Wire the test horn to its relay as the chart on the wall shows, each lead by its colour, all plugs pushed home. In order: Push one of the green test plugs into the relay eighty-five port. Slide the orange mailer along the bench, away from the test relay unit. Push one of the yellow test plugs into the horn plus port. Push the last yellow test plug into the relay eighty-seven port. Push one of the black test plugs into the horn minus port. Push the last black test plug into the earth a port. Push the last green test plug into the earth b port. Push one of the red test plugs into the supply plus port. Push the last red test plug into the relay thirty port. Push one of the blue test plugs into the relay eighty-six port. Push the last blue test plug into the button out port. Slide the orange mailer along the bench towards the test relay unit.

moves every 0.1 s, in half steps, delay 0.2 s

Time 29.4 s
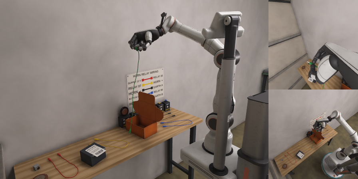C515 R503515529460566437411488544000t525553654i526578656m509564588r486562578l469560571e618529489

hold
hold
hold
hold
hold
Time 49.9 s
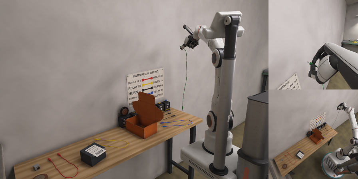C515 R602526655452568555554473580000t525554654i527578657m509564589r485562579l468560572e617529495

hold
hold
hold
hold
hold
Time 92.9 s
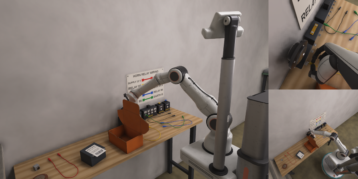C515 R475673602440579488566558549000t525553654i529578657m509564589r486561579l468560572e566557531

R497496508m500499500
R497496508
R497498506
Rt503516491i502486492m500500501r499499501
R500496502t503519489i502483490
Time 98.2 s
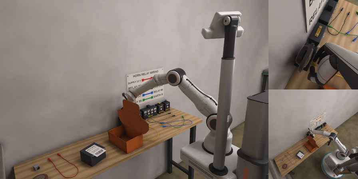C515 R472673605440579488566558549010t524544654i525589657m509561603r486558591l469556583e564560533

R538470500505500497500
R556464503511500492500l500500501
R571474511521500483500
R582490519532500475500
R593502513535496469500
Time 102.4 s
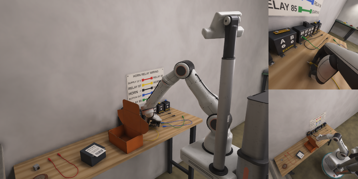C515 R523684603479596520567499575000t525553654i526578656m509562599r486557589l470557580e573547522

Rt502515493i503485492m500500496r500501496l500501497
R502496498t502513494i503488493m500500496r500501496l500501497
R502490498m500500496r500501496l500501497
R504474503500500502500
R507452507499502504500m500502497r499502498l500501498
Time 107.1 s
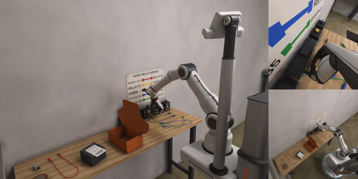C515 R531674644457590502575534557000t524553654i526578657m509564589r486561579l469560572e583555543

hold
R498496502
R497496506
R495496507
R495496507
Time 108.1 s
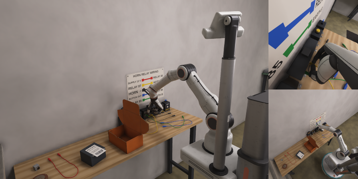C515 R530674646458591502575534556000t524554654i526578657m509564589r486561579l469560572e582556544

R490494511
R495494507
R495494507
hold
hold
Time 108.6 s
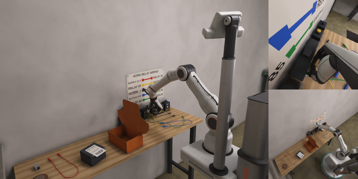C515 R529674647457590502575534556000t524554654i526578657m509564589r486561579l469560572e582557545

R492494509
R492492509
R492492511t505528482i506472480
R490492511
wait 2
R495492507
R500494502
R502494500
R502494498
hold
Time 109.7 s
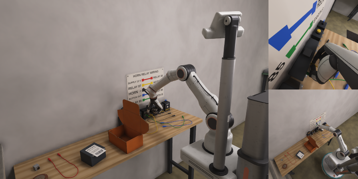C515 R529674647457590502575534556000t523554654i526578657m509564589r486561579l469560572e582557545

hold
Rt503515492i503485491
Rt500500499i500499500
Rt499499500i498501500
Rt499498500i497501499
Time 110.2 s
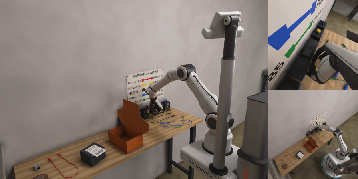C515 R530674646458591502575534556000t525553655i530578658m509564589r486561579l469560572e582557545

Rt500498500i499502499
Rt500497500i499502500
Rt501492500i499509500m500499506r500498505l501498504
Rt501494500i499508500m500499508l500498504
Rm500500508r500497509l501497508
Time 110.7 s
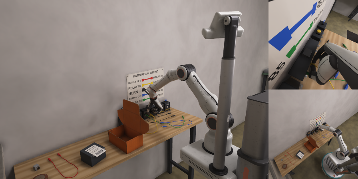C515 R529673647457590502575534557001t523550654i526581657m509564589r486561579l469560572e582557545

Rm499500508r500499506l500499505
Rm499499507r500500505l500500504
Rm500500503r500500503l501500502
R502496498m500500503r500500503l501500502
R507490497l501500502
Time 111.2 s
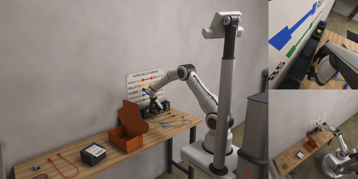C515 R529673647457590502575534557010t524545654i525589657m509562603r486559590l469557581e582557545

R511484496r500499502l500500502
R513478494m500500501
R523472494498504500500r500499501l501499501
R537466494498512498500l501499501
R549470498499524494500
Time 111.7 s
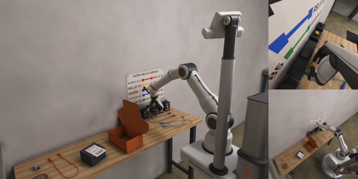C515 R531670646457590502575534556010t524545654i525589657m509562605r486557593l469556584e584554543

R557490501498536489500
R560504506500544488500
R557510509502548486500
R555508509505548485500
R553506509505548485500
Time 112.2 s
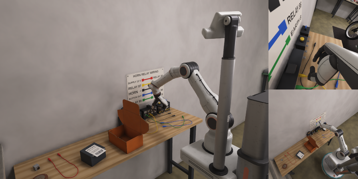C515 R546666647466593513591529531010t524545654i525589657m509562605r486557593l470555585e586553542

R551502508505548485500
R552502506503548484500
R550504504500548486500
R552506504498550486500
R554508503498548486500
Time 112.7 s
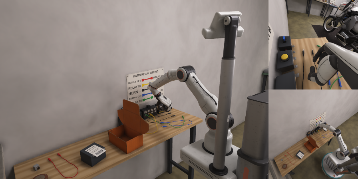C515 R562667650488596527598516487010t524545654i525589657m509562605r486557594l470555585e583560548

R555512499499548484500
R551514496498544486500
R543522499498538488500
R530528503498528489500
R513536506499518494500
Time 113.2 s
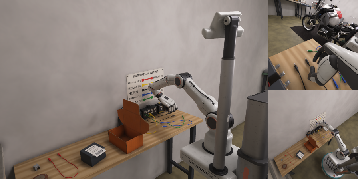C515 R577670650512596525584504447010t524545654i525589657m509562605r486557593l470555585e582573559

R505530507
R501514504500502498500
hold
R500498498
hold
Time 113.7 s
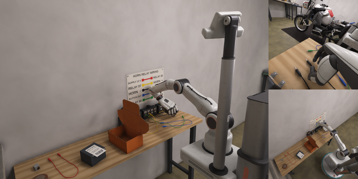C515 R580677651519596522578499437010t524545654i525589657m509562605r486557593l470555585e581586565

R506500501
R512506504
R515510505502502500500
R515512505
R515510505
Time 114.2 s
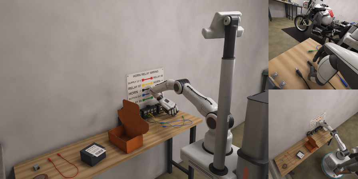C515 R581678652519596522577500437010t524545654i525589657m509562605r486557593l470555585e581586565

R517510507
R514510504
R508514501
R502514498500502500500
R500512498
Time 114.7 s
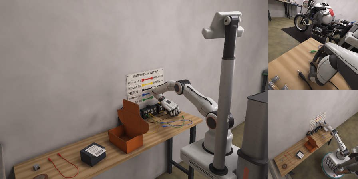C515 R585681653519596523577500436010t524545654i525589657m509562605r486557593l470555585e583588567

R500506498
R502502498
hold
R500500498
Rt500503500i500497499
Rt500505500i500495500
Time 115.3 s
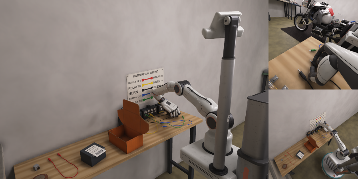C515 R585684653519596522576500436010t524545654i525589657m509562605r486557593l470555585e583589567

Ri500495500
Ri500495500
Rt500502500i501495500
Rt500502500i501495500
Rt500503500i501495500
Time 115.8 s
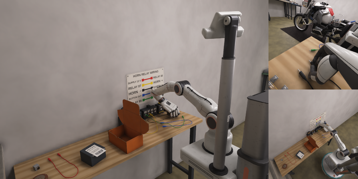C515 R585684653519596522576500436002t524550654i525583657m509562605r486557593l470555585e583589567

Rt501504498i501495497l500500499
Rt502515492i503485491m500500496r500501496l500501497
Rt504525485i505477483r500500496l501500496
Rt504527484i504476483m500500495r500500496l501501496
Rt504525487i504477486m500500495r500500496l501501496
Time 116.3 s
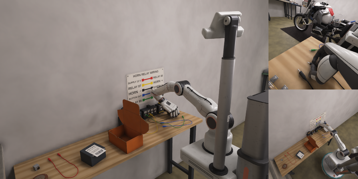C515 R585684653519596522576500436000t525553653i528578655m509562603r486558591l470556582e583590567

Rt503521490i503481489r500500496l501501497
Rt503516492i503484491m500500496r500501496l500501497
Rt502513493i502487492m500500496r500501496l500501497
Rt503517491i502484490m500500496r499501496l500501497
Rt503520489i503481488m500500496r499501496l500501497
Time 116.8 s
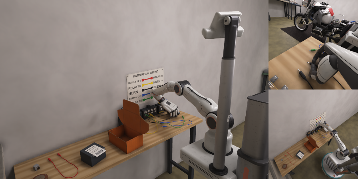C515 R585684653519596522576500435000t524553654i527578656m509562596r486558585l470558577e583589567

Rt503516492i503485491m500501496r499501496l500501497
Rt502512494i502488493m500501496r500501497l500501497
Rt502515493i502485492m500502498r500502499
R502494498t503518491i504483490
R502484498t504521489i505480488r499502500l500500501
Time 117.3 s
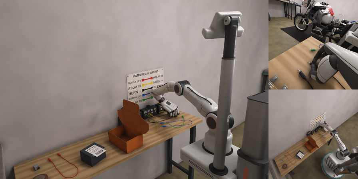C515 R585684653519596522576500436000t524553654i526578656m509563589r486559579l469559572e583589567

R502460490502498500500t503518491i503483490m500500499r499502499l500501500
R501436480504496501500t503514493i503487492m500501498r500502498
R503406480506490501500m500500499r500501499
R504388488508484501500t503517491i500483490m500500501l501499500
R504378501510482500500t503520489i502481488l501499501
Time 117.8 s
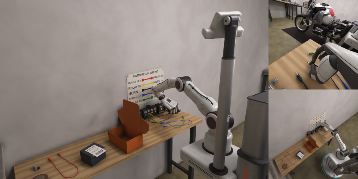C515 R585674651518595525578502438000t525553654i529578657m509565587r486562578l468561571e583581564

R502376511512480498500t504523487i505478486
R501376516514478498500t504525485i505476484
R501380520516476499500t505528482i506474481
R500380522516476499500
R501380520516476499500
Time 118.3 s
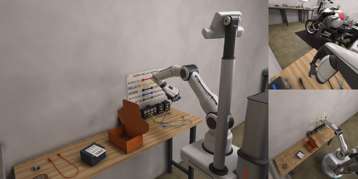C515 R585640654511591540589508455000t525553654i526578656m509564588r486562579l469560572e588558550

R499380518517476497500t505527483i506475482
R498380514517478497500t504523486i505478485m500500499l500500499
R494380509516482499500t503519489i504482489m500501497r500501498l500501498
R495378505516482499500t503515492i503486492m500501498
R492378501516482499500t502512493i502488493r500500499l501500500
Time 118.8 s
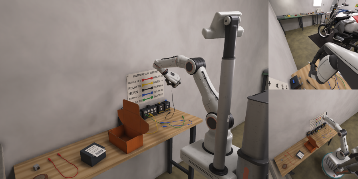C515 R584607660502584554597512478000t525553654i526578656m509565588r486562578l468560571e594545537

R490378498516482499500m500499502r500500501l501499501
R490378496514482498500
R489378494514482500500t502513493r499500501l501500501
R485378492516482501500t503516492i503485492m500500501l501500501
R480380489516484501500t503519490i504483490
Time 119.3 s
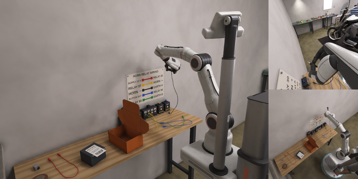C515 R581573661493576565599512497000t525553654i526578656m509564588r486562578l468560571e598538526

R473384481516484501500t504522488i505480488
R464386474516482501500t504524485i505477485
R454392468516482501500t505527483i506475483
R445398463516484503500t505528482i506474481
R436410457514484504500
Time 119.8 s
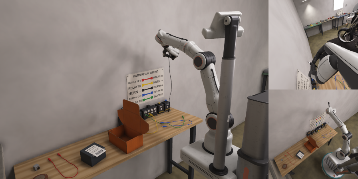C515 R572540656481566573598511515000t525553654i526578656m509564588r485562579l469560572e600535518

R429418452514484504500
R420432445512482504500
R412448439510482504500
R407466436508482503500
R405486436506482501500
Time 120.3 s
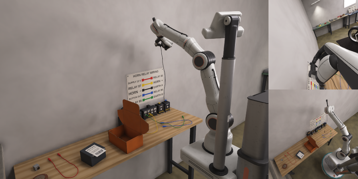C515 R552517643468557576594511531000t525553654i526578656m509564588r485562579l469560572e598534513

R403510436502480500500
R407532436498480498500
R420540445496484497500
R434540455496486497500
R453534466496488497500
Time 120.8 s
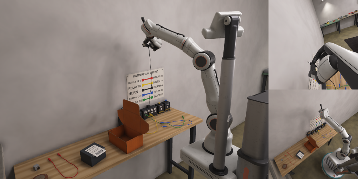C515 R525519626457555571588509546000t525553654i526578656m509564588r485562579l469560572e596533507

R469526477498490500500t505527483i506475483
R486514488
Rt504524485i505478485
R504500499i505477485
Rt503521488i504481488m500500498r500500498l500500499
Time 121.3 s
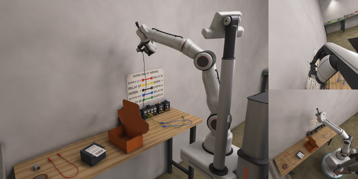C515 R514526619453556568585509552000t525553654i526578656m509564588r485562579l469560572e596532504

Rt503516491i503485491m500501497r500501497l500501498
Rt502512493i502488493m500501499r500501498l500501499
Rm500500501r500500501l501500501
R504508499498500500500
R506526499
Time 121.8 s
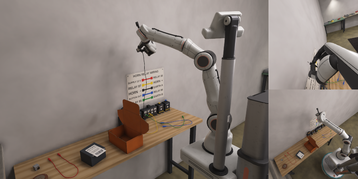C515 R514526619452557567585509553000t525553654i526578656m509565586r485562577l468561570e596532503

R511546496494500497500
R518564491490498496500
R527584486486496496500t503516492i503486492m500499501l501499501
R533600481485496495500t503514493i503487493
R538610478483496495500t503517491i503484491
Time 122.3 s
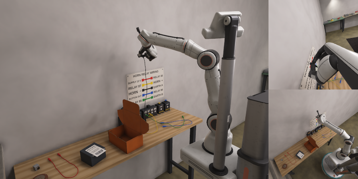C515 R516539618453561563584510553000t525553654i526578656m509565587r486562579l468560571e600531501

R540614476481496495500t503520488i503482488
R538610476481498493500t503523487i502479486
R539614474481498493500t504526485i503476484
R538614476481496493500t505528482i505474482
R538612476481496495500i506474482
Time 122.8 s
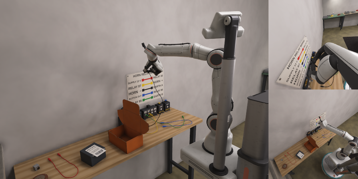C515 R526570611454572551583515554000t525553654i526578656m509564588r486562579l468559572e611529495

R534614475479496495500
R528614474479494495500
R516614476481494495500
R502616478480494497500
R481614481478494498500
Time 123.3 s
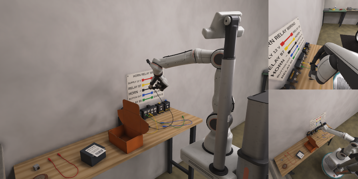C515 R534603603455582535581521555000t525553654i526578656m509564588r486562579l468559572e615529492

R458608485478494498500
R441604489480494501500
R431598491479496503500
R428594493479496503500
R426594494481494505500
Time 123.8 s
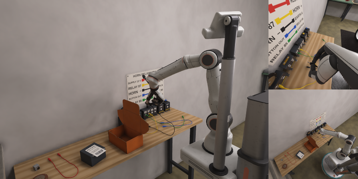C515 R523634598454587516578531554000t525553654i526578656m509564588r486562579l468559572e603531502

R424594494481492505500
R424592496483492505500
R427584498487494504500
R437572504489496504500
R450556510493498503500
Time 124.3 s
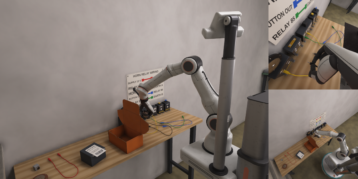C515 R502661596452588498575542552000t525553654i526578656m509564588r486562579l468559572e583540518

R465536517
R479518515500498502500
hold
hold
Rt505525484i505477485
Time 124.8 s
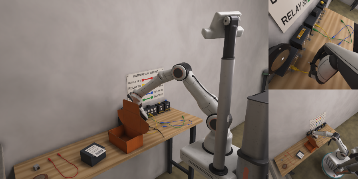C515 R491674599451587493573545551000t525553654i526578656m509564588r486562579l468559572e570551526

Rt504521487i504481488m500501498r500501498l500501498
Rt503517490i503485491m500501497r500501497
Rt502513493i502489494m500501498r500501498
R502496502m500500501r499500500l501500501
hold
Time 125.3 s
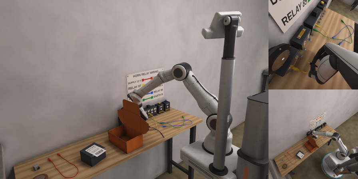C515 R491673599451587493573545551000t525553654i526578656m509565586r486562577l468560570e571551526

Rm500499502r500499501
hold
hold
hold
hold
hold
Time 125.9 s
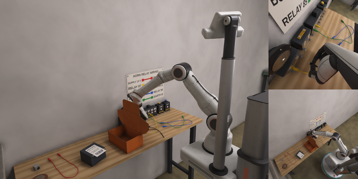C515 R491673599451587493573545551000t525553654i526578656m509564588r486561578l468560571e571551527

R490498515504500503500
R479500529507500505500
R477500533507500505500
R479498529505502505500t503516491i503486492m500500501r500500501l501499501
R484498522503502505500t502513493i502489494
R489498517t502513493
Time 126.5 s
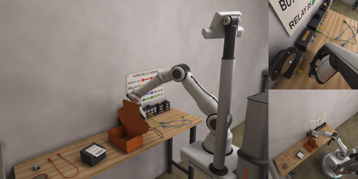C515 R487673605449586496572545553000t525553654i526578656m509564588r486561578l468560571e569554528

R494498513
R496496510
R497496506
R497498506
R497500506
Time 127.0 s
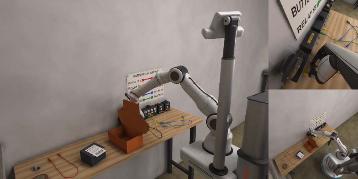C515 R484673609447585498572546553000t525553654i526578656m509564589r486561579l469559572e567557531

R497498506
R499496504t503515492i503488493
Rt503518490i503485491
Rt504521488i504482489
Rt504523486i504479487
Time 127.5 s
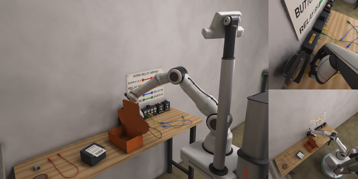C515 R483674610447585498572546553000t525553654i527578656m509564589r486561579l469559572e566558531

Rt505526484i505477485
Rt506529481i506474482
R500496502
R499496504
R497496508
